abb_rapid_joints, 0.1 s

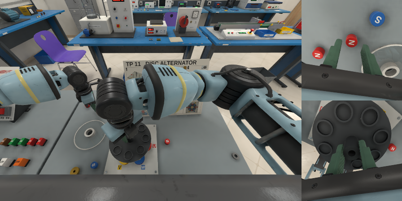R joints 112 0 -87 107 87 -94 61, 333 80 140, 0 0 -100, 71 -70 0, 29. L joints 112 51 -100 92 87 -77 -18, 537 314 47, 0 0 -100, -87 -50 0, 39. Torso joints 414. Base. Head 0 50. Camera 187 0 517, 64 0 -77, 0 -100 0
T_ROB_R: MoveAbsJ [111.9,0.0,-86.6,107.0,87.4,-94.2,61.2], vmax, fine, tool0;
T_ROB_R: g_MoveTo 28.6;
T_ROB_L: MoveAbsJ [112.2,50.6,-100.4,91.8,87.2,-77.2,-18.5], vmax, fine, tool0;
T_ROB_L: g_MoveTo 38.7;
Set_torso [414.4];
Set_base [0.0,0.0,0.0];
Set_head [0.0,49.9];

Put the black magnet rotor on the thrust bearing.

T_ROB_R: MoveAbsJ [111.8,0.1,-86.6,106.8,87.3,-94.2,61.0], vmax, fine, tool0;
T_ROB_R: g_MoveTo 19.4;
T_ROB_L: MoveAbsJ [112.2,50.6,-100.4,91.8,87.2,-77.1,-18.4], vmax, fine, tool0;
Set_base [0.1,0.0,0.0];
